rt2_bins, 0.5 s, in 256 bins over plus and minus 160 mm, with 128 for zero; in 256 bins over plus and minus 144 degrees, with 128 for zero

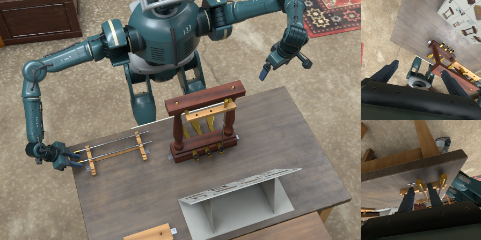R 299 -483 37, 0 64 -77, -100 0 0, 34. L 425 287 464, -24 -9 -97, 34 -94 0, 110. Base. Camera 1405 -355 1750, -56 16 -82, 31 95 -2

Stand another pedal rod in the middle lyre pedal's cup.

0 128 128 118 128 128 128 177 128 128 128 128 128 128 0 128 128 128
